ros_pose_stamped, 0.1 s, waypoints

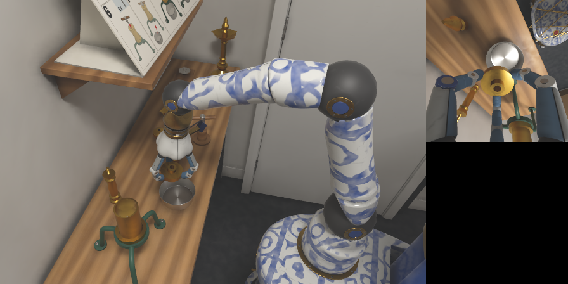R 508 27 122, 12 0 -99, -62 78 -8, 53, tips 0 -34 146, 30 18 145, -30 17 145. Base. Camera 209 516 773, 26 -68 -69, -92 -40 5
pose: {position: {x: 0.5081, y: 0.0265, z: 0.1223}, orientation: {x: -0.328, y: 0.943, z: -0.020, w: 0.059}}
gripper: {position: 0.0530}
thumb: {thumb_x: 0.0000, thumb_y: -0.0344, thumb_z: 0.1456}
index: {index_x: 0.0304, index_y: 0.0175, index_z: 0.1455}
middle: {middle_x: -0.0297, middle_y: 0.0168, middle_z: 0.1453}
base: {forward: 0.0000, left: 0.0000, turn_left: 0.000}

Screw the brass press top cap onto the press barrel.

pose: {position: {x: 0.4796, y: 0.0753, z: 0.1639}, orientation: {x: -0.468, y: 0.882, z: -0.027, w: 0.051}}
gripper: {position: 0.0385}
thumb: {thumb_x: 0.0000, thumb_y: -0.0159, thumb_z: 0.1393}
index: {index_x: 0.0056, index_y: 0.0050, index_z: 0.1355}
middle: {middle_x: -0.0063, middle_y: 0.0030, middle_z: 0.1351}
base: {forward: -0.0001, left: 0.0001, turn_left: 0.000}
